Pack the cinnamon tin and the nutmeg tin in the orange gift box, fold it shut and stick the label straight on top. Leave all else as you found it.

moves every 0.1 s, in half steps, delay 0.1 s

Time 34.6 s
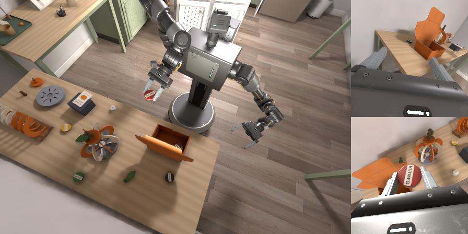C564 R472665356448556436422500563055e474604446 L601721322414507449449492586109e681752404

R519562453509492496500 L444486476502514490500
R530588433512488493500 L420478467504520485500
R536610417516484491500 L404472459505526481500
R538618412518482490500e503568405 L399472459507528475500
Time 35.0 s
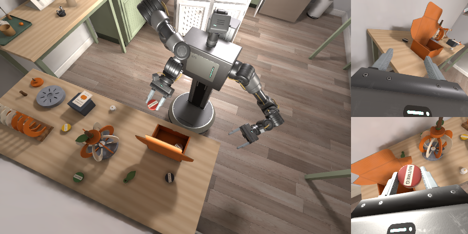C564 R476678347454562437419499558055e474609436 L589718317410514459458494590080e682746390

R536610417516484491500e508568414 L413476466508524473500
R535600426514486492500e510566424 L430480474508520473500
R534590433512486493500e507566431 L443484479507516475500e479394407
R530584439514486492500e507564440 L451486478506512478500e466418421
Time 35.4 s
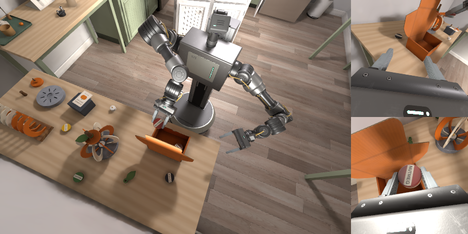C564 R483699331464571440413498550055e475622419 L573714311409532474472495596080e681723363

R527578442513486490500e506562447 L456488478506510478500e448450425
R525578448513486490500e508560453 L453486477504512479500
R523580453513486490500 L441484475505514476500
R521582458514488492500 L433480472504516474500
